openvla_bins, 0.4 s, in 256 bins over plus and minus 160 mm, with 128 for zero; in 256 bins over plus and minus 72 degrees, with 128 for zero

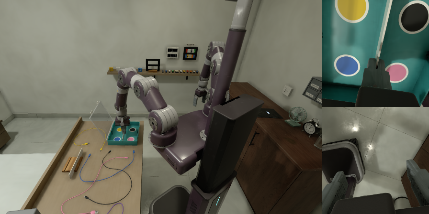R 317 -34 1305, -4 85 52, 81 -28 52, 94. L -266 179 1145, -2 85 53, 100 0 4, 1. Base. Camera 815, 4 -85 -53

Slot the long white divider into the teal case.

128 128 128 128 128 128 255 127 135 132 128 128 128 0 128 128 128
